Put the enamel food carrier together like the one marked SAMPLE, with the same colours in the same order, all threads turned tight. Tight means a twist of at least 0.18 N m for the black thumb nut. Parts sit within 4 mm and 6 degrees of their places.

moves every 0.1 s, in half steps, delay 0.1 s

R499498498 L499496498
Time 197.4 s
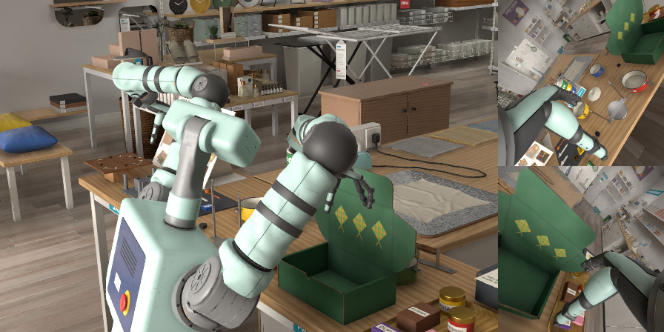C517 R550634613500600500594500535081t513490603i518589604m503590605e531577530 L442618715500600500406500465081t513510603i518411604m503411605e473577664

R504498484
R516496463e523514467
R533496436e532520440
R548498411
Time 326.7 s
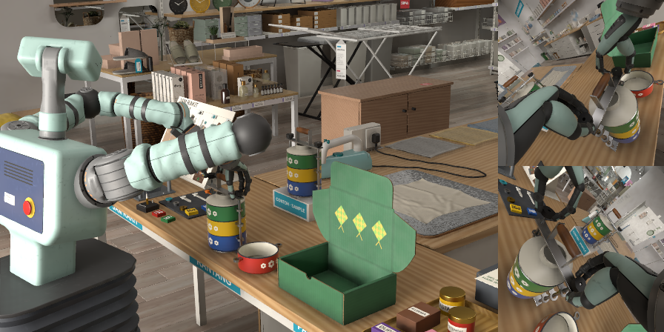C517 R487657707500600501555500583030t513518604i518560605m503561606e497592618 L468651736502597475400500493018t514477605i518447605m504446605e373602769

L497508497t501485495m500504498
L496506499
L498506500
hold
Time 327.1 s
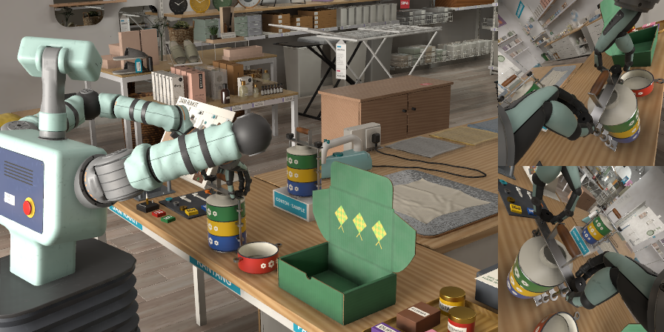C517 R487657707500600501555500583030t513518604i518560605m503561606e497592618 L467653736503597475400501493018t514477604i518447605m504446604e373603769

hold
hold
L496500499
L496506499
L498508500
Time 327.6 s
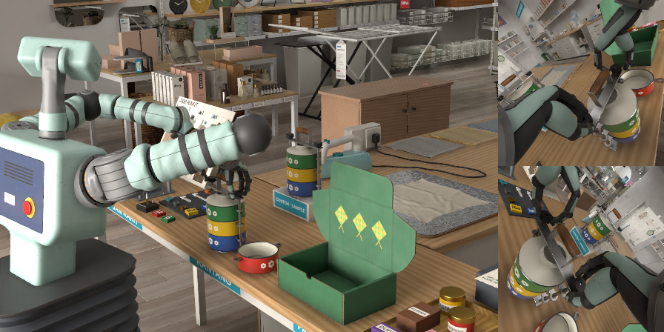C517 R487657707500600501555500583030t513518604i518560605m503561606e497592618 L468654736503597475400501493018t513477604i518447605m504446604e373603769

L498506500t501489497i500507498m500503499
Lt500496499i500502499m500501499
Lt500501500i500499500m500499500
Lt500501500i500499500m500499500
Lt500502500i500498500m500498500
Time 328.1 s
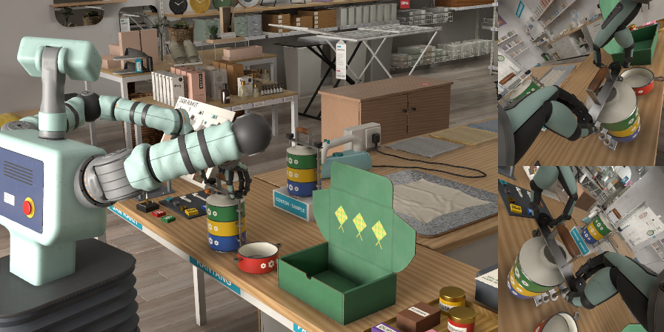C517 R487657707500600501555500583030t513518604i518560605m503561606e497592618 L468656736503597475400501493021t513478604i518446605m504445604e373604769

Lt500502500i500498500m500497500
Lt500504500i500494500m500495500
Lm500496501
hold
Lm499499501
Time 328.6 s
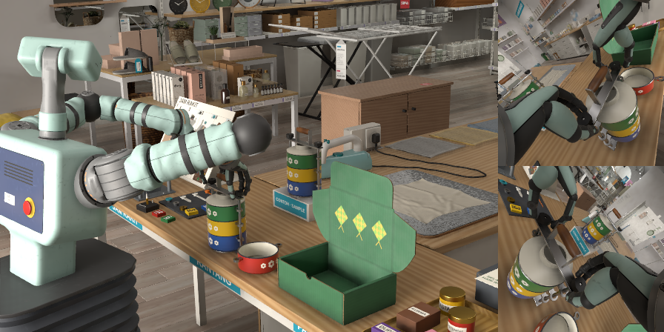C517 R487657707500600501555500583030t513518604i518560605m503561606e497592618 L468656736502597475400501493029t513482604i518441605m504440605e373605769

hold
Lt499500500
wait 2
R499494498503494503500 L496498499500470500500
R500492498504488507500 L492498500502440500500
R503492497505484512500 L493494496503422503500
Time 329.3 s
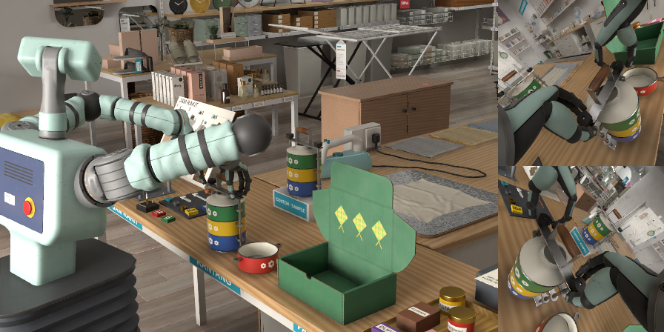C517 R487657707499600501554499584030t513518604i518560605m503561606e497592617 L468656736505597475401500484031t512483604i518439605m503439605e373602769

R503492495507480514500 L497494495503410503500
R503494497507478514500 L499496496503404503500
R502498499507480514500t500501500i500499500m500498499 L499498498503404503500t500498500i500502500m500502500
R502496500507482512500t500504500 L499496498501414502500t501496500
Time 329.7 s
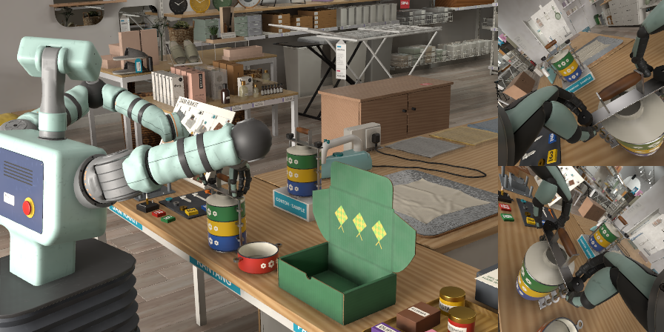C517 R487656706488599505541500591030t513518604i518560605m503561606e497594612 L467656736516597484432499427031t512483604i518439605m503439605e381592762

R500496500506486510500t500502500m500497500 L498496500501430502500t500498500m500503500
R498496501503492505500t500504500i500496500m500496500 L498496500502460500500t500496500i500505500m500506500
Rt500504500m500496500 L496496499502486500500t500496500
Ri500496500m500495500 Lt500496500i500505500m500506500
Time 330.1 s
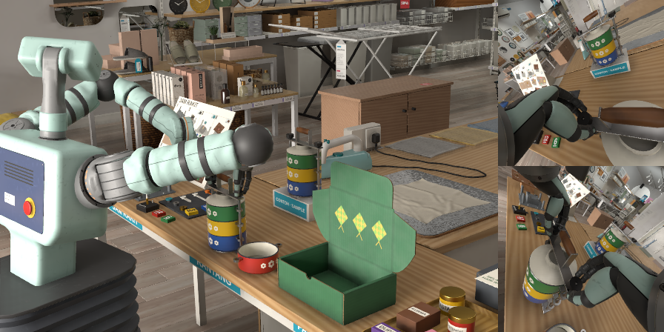C517 R488656706481598507531499595025t513521604i518559605m503558605e497596609 L468656736521598495475500403025t513480604i518442605m503443606e392586750

Rt500499500i500496500m500495500 Lt500499500i500501500m500501499
Ri500496500 Lt500495499i500503499m500502499
Rt500503500i500499500m501500500 Lt500491497i499505498m500503498
Rt501508498i500498499m500500499 Lt500489497i499506498
Rt501512497i499496498m500499499
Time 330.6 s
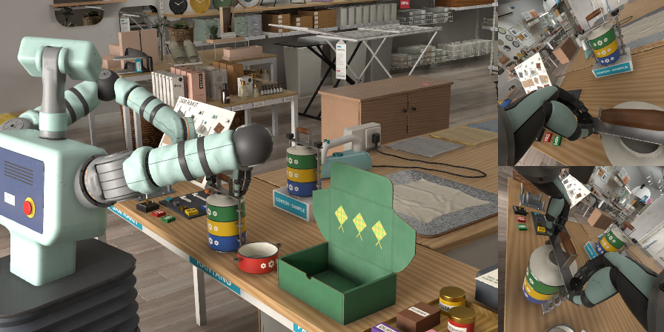C517 R488656707481598507531499595020t513521605i518555605m504554605e497596609 L468656736520598495477500403020t513477604i518445605m503445605e392585750

Rt501512497i499494498m500498499 Lt500493499i500505499
R496496499500502500500m500497499 L496496499500504500500
R496496499500518500500 L496496499500518500500
R496498499498536500500 L496498499500536500500
R494498499498552500500 L496498501498552500500
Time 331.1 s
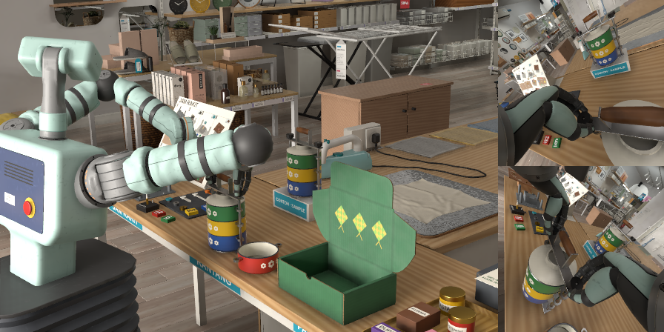C517 R488656706481598508537500593018t512524604i517556605m503554605e497595609 L468656736520598494471500404020t513477604i518445605m503445605e391586751

R494498499500564500500 L496496501498564500500
R496496499502570500500 L498498501500570500500t500493498i500506498m501504499e455536548
R496496499500570500500 L498498501500570500500t499492498i499507498
R496498501500570500500 L496498501498570500500t499490497i499507498m501505499
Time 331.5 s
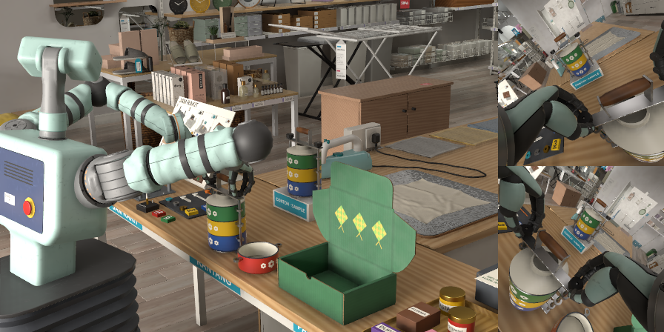C517 R488656706486598516574500567018t512524604i517556605m503554605e498595614 L468656736515598486431500427019t513477604i518445605m503445605e382592761

R496496501500570498500 L498498501499572498500
R496496499499570498500 L498498501499570498500
R496498501498568500500 L498498500500568500500
R498498501498558500500 L500496500500558500500
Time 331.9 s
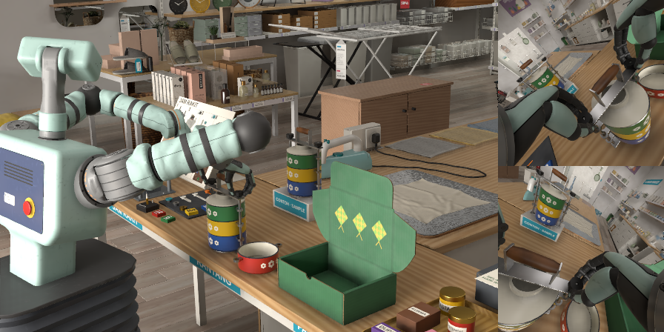C517 R488656706496598521598500520018t512524604i517555605m503554605e497592628 L467656736506598480404500473019t513477604i517445605m503445606e375600768

R498496500498546500500t502507498i500495499 L500496500498546500500t499493498i500506499m500503499
R498496500500530500500t501502500i500498500m500499500 L498498500498530500500t500497500i500502500m500501500
R498498500500514500500t500499500i500501500m500501500 L498498500500514500500t500501500i500499500m500499500
R499498498498506500500t500499500i500502500m500502500 L499498498500506500500i500498500m500498500
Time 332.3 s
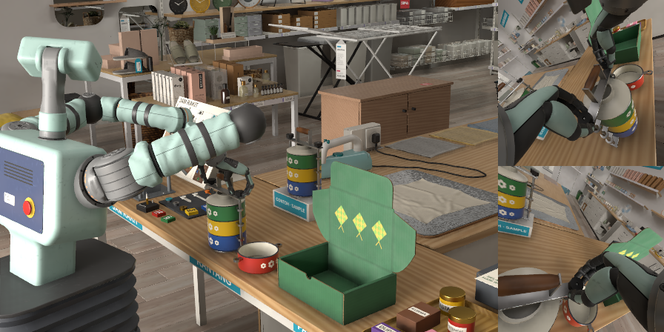C517 R488656707504598521599500485019t511523604i518555605m503554605e495591638 L467656736498598479400500508020t513477604i518445605m503445606e374606769

Rt501499500i500502500m500502500 Lt499501500i500498500m500497500
Rt501498500i500503500m500503500 Lt499502500i500497500m500497500
Rt501496500i500503500m500504500 Lt500504500i500496500m500496500
Ri500502500 Li500497500
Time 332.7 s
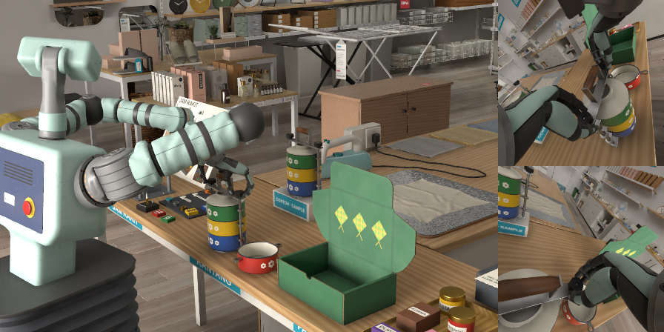C517 R488656707504598520598499482023t511521604i518558605m503556605e494590639 L467656736498598479401500511024t513479605i518442605m503443606e375607769

Rm500503500 Lt500502500m500497500
Ri500501500m500502500
R496496499t501499500
Ri500501500 L499496498
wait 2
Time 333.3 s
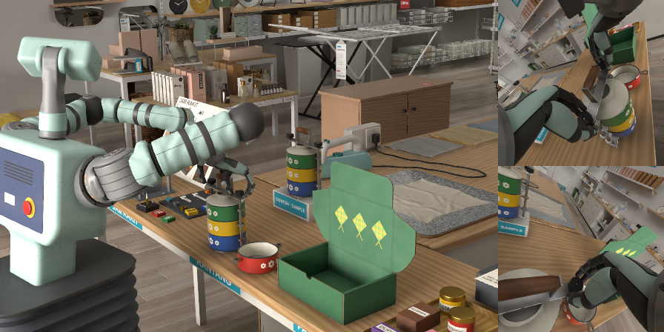C517 R488656707504598520598499482030t512518604i518561605m503561605e494590639 L467656736498598479401500511031t513482605i518439605m503439606e375607769

hold
R499498498502466500500 L494498499500466500500
R500498498502432500500 L492498498500430500500
R501496494500412500500 L493494494502412500500
R501498494500402500500 L495494495500404500500
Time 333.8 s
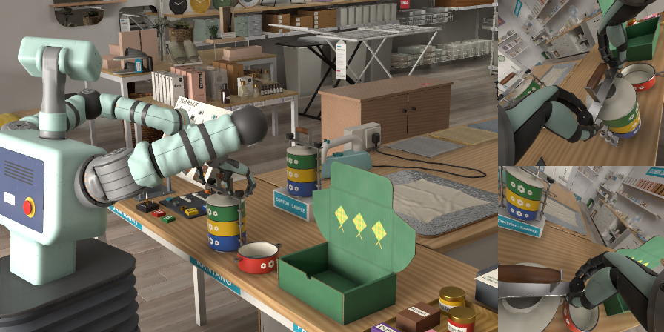C517 R488656707499598521600500507031t513517604i518561605m503561605e496591632 L467656736503598479401500485031t513482605i518439605m503439606e374601768

R503498497501394502500 L499496496500394498500
R504498501501390502500t500502500i500499500m500499500 L499498498500390500500t499498500i500501500m500502500
R503496503502398500500t500503500i500498500 L499496498502398500500
R501494504502414500500t500501500i500499500 L500496500502414500500t500498500i500502500m500503500e566460420
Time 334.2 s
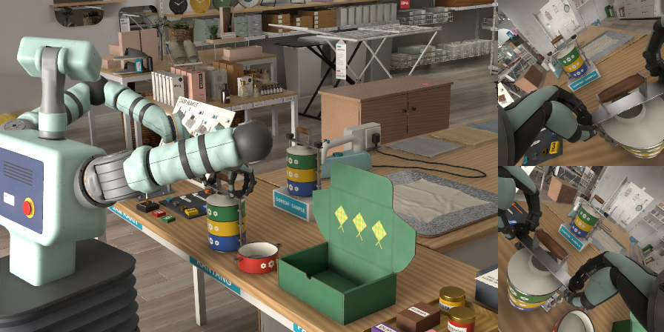C517 R488656706484598512565501576030t513518604i518561605m503560605e498596612 L467656735517598487441499420030t513482605i518440605m503439606e384589759

R499494504504446501500t500504500i500495500m500495500 L498496500502446500500t500494500i500506500m500506500
Rt500504500 Lm500506500
R496494501500496500500t500504500i500495500m500495500 L494496500500496500500t500495500i500506500m500506500
Rt500504500i500501500m500495500 Lt500499500i500501500m500502499
